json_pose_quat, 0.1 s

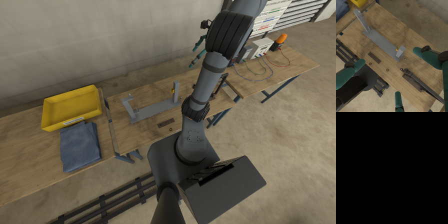R 445 -240 584, 35 28 -90, 94 -17 31, 128. Base. Camera 0 141 997, 45 -20 -87, -41 -91 0
{"arm": {"position": [0.445, -0.240, 0.584], "rotation": [0.012, 0.729, 0.645, 0.228], "gripper": 0.128}, "base": [0.000, 0.000, 0.000]}

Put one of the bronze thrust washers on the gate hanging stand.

{"base": [0.000, 0.063, 0.000]}
